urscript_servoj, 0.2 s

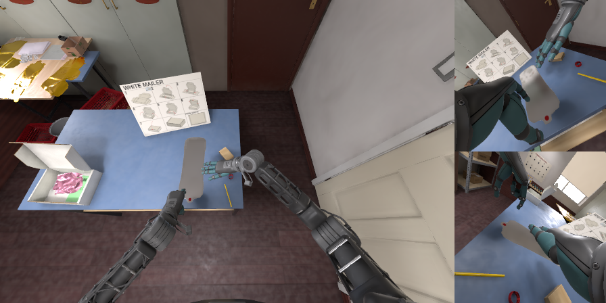R joints 25 20 -48 92 58 -62 -43, 449 22 862, 1 7 -100, 14 99 7, 28, tips 56 104 75, 27 144 96, 4 151 106, -17 144 98. L joints -30 36 -24 138 -13 -66 48, 318 194 886, 6 1 -100, -100 -3 -6, 46, tips 15 -5 124, 15 -89 125, 6 -43 74, -10 -40 66. Torso joints 450. Base. Head 0 64. Camera 222 0 1594, 44 0 -90, 0 -100 0
servoj([0.4287, 0.3466, -0.8353, 1.6038, 1.0087, -1.0864, -0.7433]) # right
rq_move(180) # right
set_thumb([0.056, 0.104, 0.075]) # right
set_index([0.027, 0.144, 0.096]) # right
set_middle([0.004, 0.151, 0.106]) # right
set_ring([-0.017, 0.144, 0.098]) # right
servoj([-0.5195, 0.6350, -0.4129, 2.4102, -0.2325, -1.1496, 0.8377]) # left
rq_move(133) # left
set_thumb([0.015, -0.005, 0.124]) # left
set_index([0.015, -0.089, 0.125]) # left
set_middle([0.006, -0.043, 0.074]) # left
set_ring([-0.010, -0.040, 0.066]) # left
set_torso([0.450])
set_base([0.000, 0.000, 0.0000])
set_head([-0.0015, 1.1155])

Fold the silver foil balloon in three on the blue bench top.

servoj([0.4308, 0.3284, -0.8352, 1.5645, 1.0209, -1.0649, -0.7714]) # right
set_middle([0.004, 0.153, 0.102]) # right
set_ring([-0.018, 0.144, 0.098]) # right
servoj([-0.5527, 0.6365, -0.4121, 2.4095, -0.2830, -1.1060, 0.8616]) # left
rq_move(134) # left
set_thumb([0.015, -0.007, 0.124]) # left
set_index([0.015, -0.088, 0.125]) # left
set_middle([0.006, -0.043, 0.075]) # left
set_base([0.000, 0.000, 0.0001])
